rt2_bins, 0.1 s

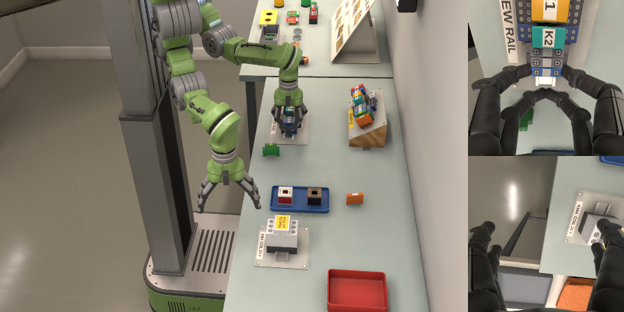R 241 -494 145, 0 0 -100, 98 19 0, 126, tips 18 -74 147, 18 74 147, -18 74 147, -18 -74 147. L 357 -6 50, 0 0 -100, 100 3 0, 31, tips 18 24 145, 18 -23 145, -18 -4 146, -18 5 145. Base. Camera 487 -1551 1142, -16 77 -62, 99 15 -7

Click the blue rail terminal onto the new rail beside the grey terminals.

0 128 128 128 128 128 128 0 128 128 128 128 128 128 128 128 128 128 128 128 128 128 128 128 128 128 222 128 144 136 128 113 139 128 128 128 128 128 128 128 128 128
